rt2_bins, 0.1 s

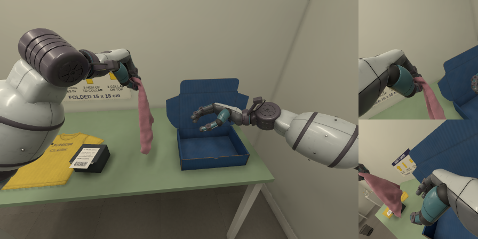R 739 -136 1006, -23 91 -35, 97 25 1, 56, tips 22 20 153, 30 96 155, 6 96 154. L 755 98 1177, 43 -30 -85, -86 14 -48, 0, tips 19 -48 153, 31 -59 154, 6 -59 153. Base. Head -5 35. Camera 232 -8 1382, 82 -7 -57, -9 -100 0

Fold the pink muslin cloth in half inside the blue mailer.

0 128 128 126 130 130 126 135 128 128 128 128 128 128 128 128 128 128 128 129 128 128 128 255 128 128 128 128 128 128 128 128 128 128 128 128 128 128
